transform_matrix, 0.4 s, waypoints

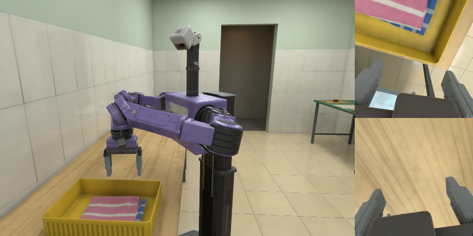R 362 -231 220, 8 -4 -100, 71 -70 9, 94. L 463 256 252, 0 0 -100, -91 41 0, 92. Base. Camera 614 977 616, -43 -87 -24, -90 44 -1
right matrix: 0.697 0.712 0.079 0.362 0.716 -0.696 -0.042 -0.231 0.025 0.086 -0.996 0.220; gripper: 0.094
left matrix: -0.409 -0.912 -0.003 0.463 -0.912 0.409 0.002 0.256 -0.001 0.003 -1.000 0.252; gripper: 0.092
base: 0.000 0.000 0.000

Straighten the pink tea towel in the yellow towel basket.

done
